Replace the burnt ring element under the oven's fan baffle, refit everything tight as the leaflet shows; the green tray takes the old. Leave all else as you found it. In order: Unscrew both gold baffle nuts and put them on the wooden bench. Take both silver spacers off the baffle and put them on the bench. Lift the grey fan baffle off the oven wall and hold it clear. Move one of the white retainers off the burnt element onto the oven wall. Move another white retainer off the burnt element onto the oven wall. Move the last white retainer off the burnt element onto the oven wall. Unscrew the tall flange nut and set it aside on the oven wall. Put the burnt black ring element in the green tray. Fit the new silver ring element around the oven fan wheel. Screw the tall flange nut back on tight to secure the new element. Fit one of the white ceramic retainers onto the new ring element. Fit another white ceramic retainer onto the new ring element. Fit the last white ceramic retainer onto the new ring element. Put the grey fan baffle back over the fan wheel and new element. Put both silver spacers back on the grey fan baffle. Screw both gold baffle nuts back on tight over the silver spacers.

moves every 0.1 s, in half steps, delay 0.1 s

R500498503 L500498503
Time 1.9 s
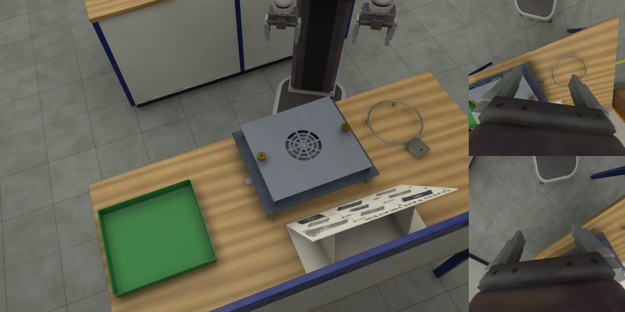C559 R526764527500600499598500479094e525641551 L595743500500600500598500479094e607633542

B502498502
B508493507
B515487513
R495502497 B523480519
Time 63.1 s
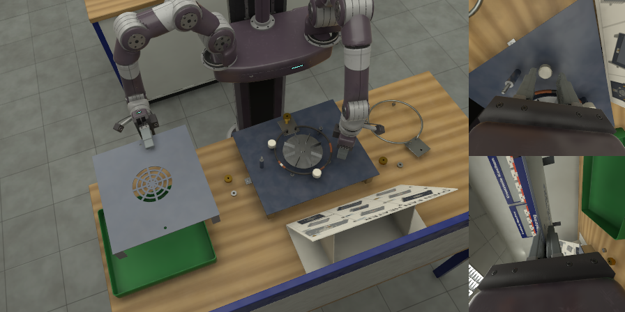C559 R416763415533494406502600494008e412700478 L570790424501600500466500406042e565681471

L431472436
L425484433
L430496439
L440512446
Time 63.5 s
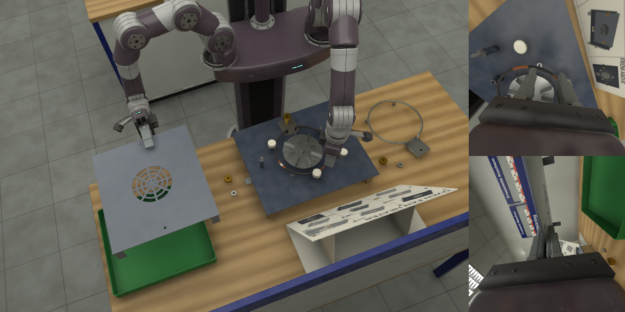C559 R416763415533494406502600494008e412700478 L554785411501600500466501406042e557687464

L460524466
L482532486
L499530498
L503522503
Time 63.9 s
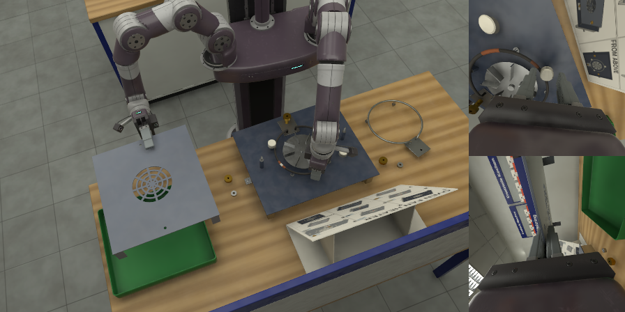C559 R416763415533494406502600494008e412700478 L547790404501600501466501406042e554693460

L501510504
hold
hold
L503498503
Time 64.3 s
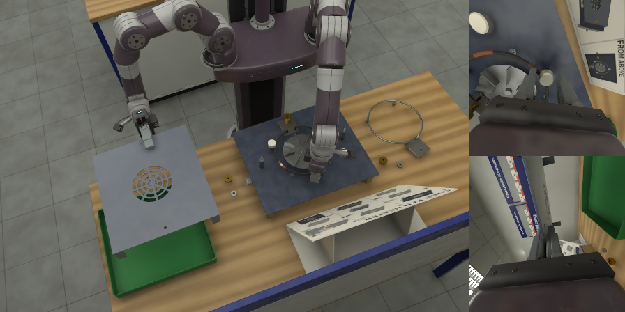C559 R416763415533494406502600494008e412700478 L547793404500600500466500406042e554695459

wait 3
L503498503
L505498503
hold
hold
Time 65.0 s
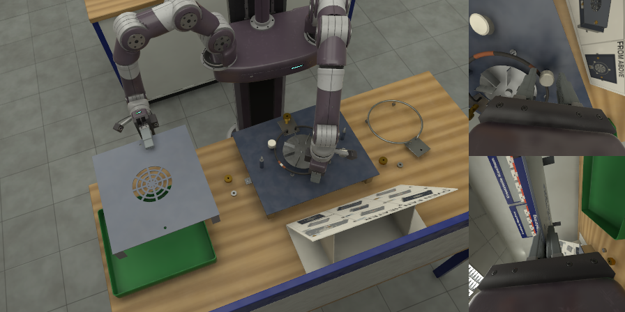C559 R416763415533494406502600494008e412700478 L547793404500600500466500406042e554695459

hold
L500498503500500500460
L500498503500500500460
L503498503498500501461
L503498503
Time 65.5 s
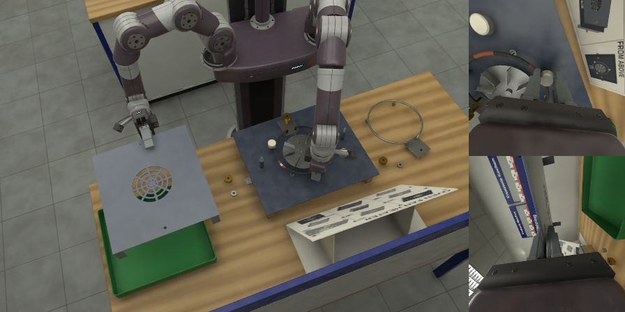C559 R416763415533494406502600494008e412700478 L547793404500600500466500406027e554694459

L503494503500500500500
L503488503
L507472505
L514456509
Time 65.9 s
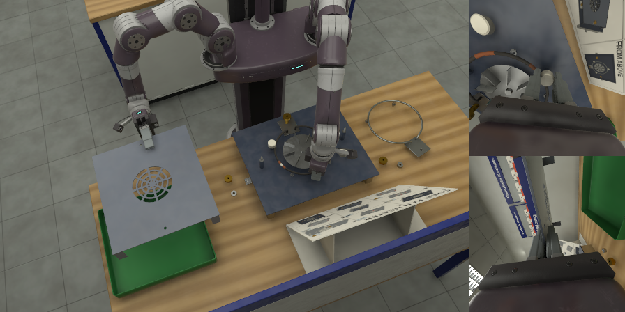C559 R416763415533494406502600494008e412700478 L547790404500600500466500406027e554693460

L537462518
L568482529
L580512534
L573538532
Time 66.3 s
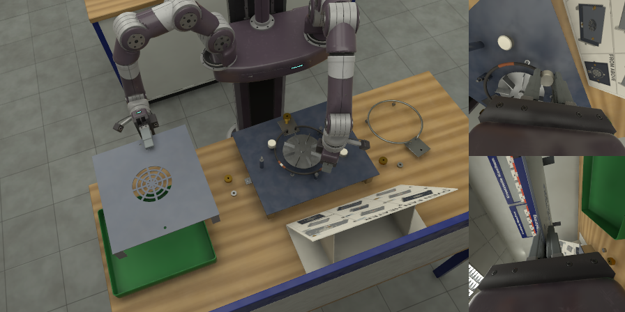C559 R416763415533494406502600494008e412700478 L560787409500600500466500406027e561687464

L552552523
L525554513
L508544506
L503524503
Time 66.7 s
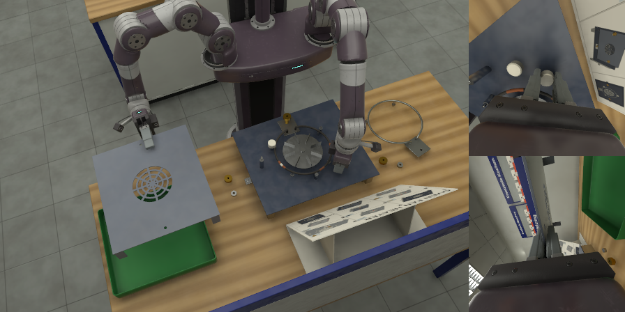C559 R416763415533494406502600494008e412700478 L566798412500600501465501406027e565693461

L503508503
L503502503
hold
hold
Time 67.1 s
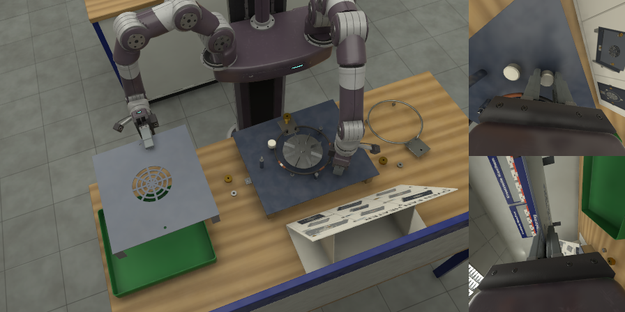C559 R416763415533494406502600494008e412700478 L566800412500600500466500406027e565694461

L501500504500500500515
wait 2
L501500502
L501498502
L501488502
